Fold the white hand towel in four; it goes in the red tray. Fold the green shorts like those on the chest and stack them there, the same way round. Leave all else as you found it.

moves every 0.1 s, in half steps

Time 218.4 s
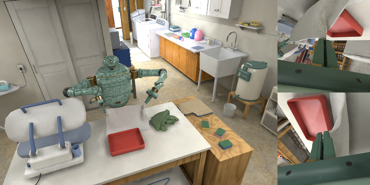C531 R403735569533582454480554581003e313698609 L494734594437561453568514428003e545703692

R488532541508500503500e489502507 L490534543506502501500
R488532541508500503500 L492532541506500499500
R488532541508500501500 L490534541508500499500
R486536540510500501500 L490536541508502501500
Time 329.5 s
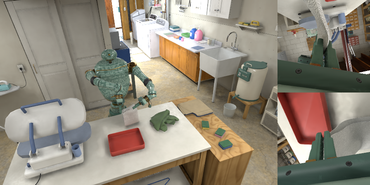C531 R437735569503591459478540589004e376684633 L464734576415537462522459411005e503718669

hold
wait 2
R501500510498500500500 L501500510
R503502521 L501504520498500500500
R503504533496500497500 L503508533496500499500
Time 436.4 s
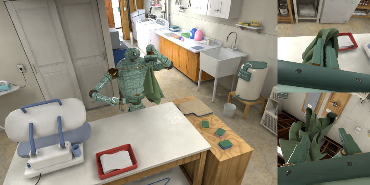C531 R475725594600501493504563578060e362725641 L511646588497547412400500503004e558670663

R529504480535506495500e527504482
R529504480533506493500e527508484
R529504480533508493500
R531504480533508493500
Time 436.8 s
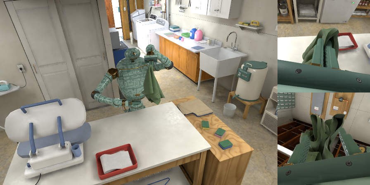C531 R482726589599498489511538592060e367726638 L511646588497547412400500503004e558670663

R531504478533506493500
R531506478535506493500
R533506478535506493500
R531506480533506495500
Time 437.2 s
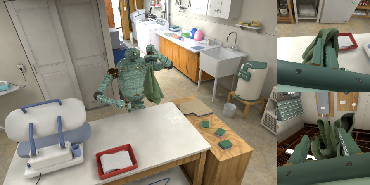C531 R489728584599496484516512598060e374728634 L511646588497547412400500503004e558670663

R525504481527506496500
R518502486519506497500
R511502495
hold
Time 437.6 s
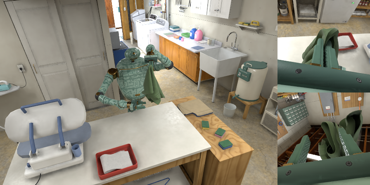C531 R493728581598496481519500598060e378728632 L511646588497547412400500503004e558670663

R500498502500500500500
hold
hold
hold
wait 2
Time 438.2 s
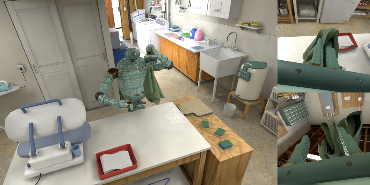C531 R493728581598496481519500598060e378728632 L511646588497547412400500503004e558670663

hold
hold
hold
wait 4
R502498500500500500497
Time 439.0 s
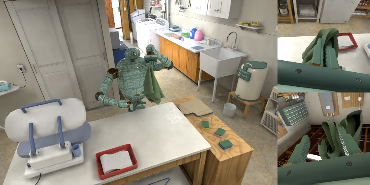C531 R493728581598496481519500598060e378728632 L511646588497547412400500503004e558670663

R510496499500496498500
R520490499500492498500
R535484499501486496500
R545482496501484494500
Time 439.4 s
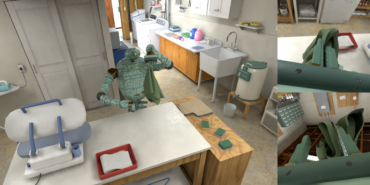C531 R498726581599494489511499599057e383728630 L511646588497547412400500503004e558670663

R551484495499484494500
R553484497499488496500
R553486497500492498500
R551490497500496500500
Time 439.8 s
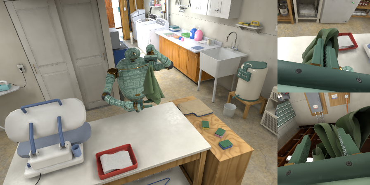C531 R508723580600491497503499600057e396727627 L511646588497547412400500503004e558670663

R551490497
R553492499
R553494499
R550494501
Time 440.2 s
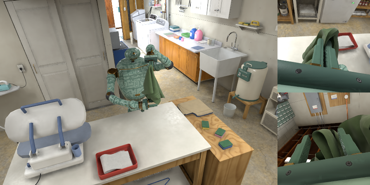C531 R521722579600491497503500600057e407726625 L511646588497547412400500503004e558670663

R542496502
R530498502
R514498502
hold
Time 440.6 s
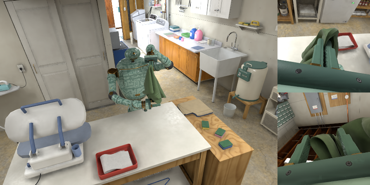C531 R526722579600491497503499600057e414725625 L511646588497547412400500503004e558670663

R500498502
hold
hold
hold
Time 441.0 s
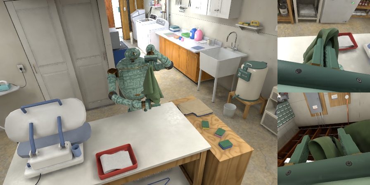C531 R526722579600491497503499600057e414725625 L511646588497547412400500503004e558670663

hold
hold
hold
hold
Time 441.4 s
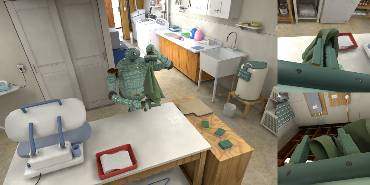C531 R526722579600491497503499600057e414725625 L511646588497547412400500503004e558670663

hold
hold
hold
hold
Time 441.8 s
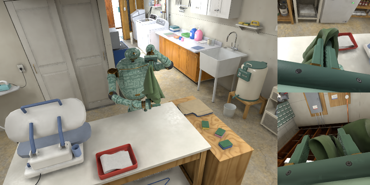C531 R526722579600491497503499600057e414725625 L511646588497547412400500503004e558670663

hold
hold
R500498502500500500460
R500498502500500500460
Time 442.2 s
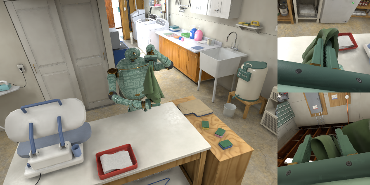C531 R526722579600491497503499600033e414725625 L511646588497547412400500503004e558670663

R500498502500500500490
R500498502500500500491
R500498502500500500490
R500498502500500500490
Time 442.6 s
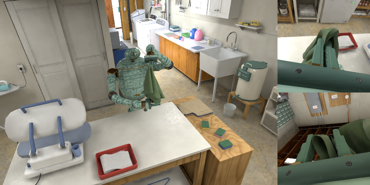C531 R526722579600492497503499600039e414725625 L511646588497547412400500503004e558670663

R500498500500500500490
R500498500500500500490
R500498502498500500490
R500498502498500500490
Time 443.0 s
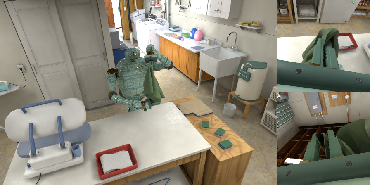C531 R526721579600491497503500600018e414725625 L511646588497547412400500503004e558670663

R498500502500500500491
R500498502500500500491
R500498502500500500495
R500498502
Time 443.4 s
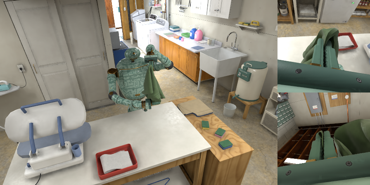C531 R526721579600491497503500600004e414725625 L511646588497547412400500503004e558670663

hold
hold
hold
R500498502500500500490
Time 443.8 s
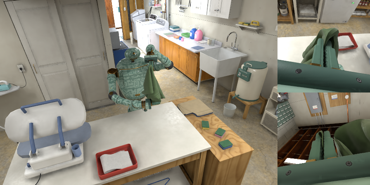C531 R526722579600491497503500600004e414725625 L511646588497547412400500503004e558670663

hold
hold
hold
hold
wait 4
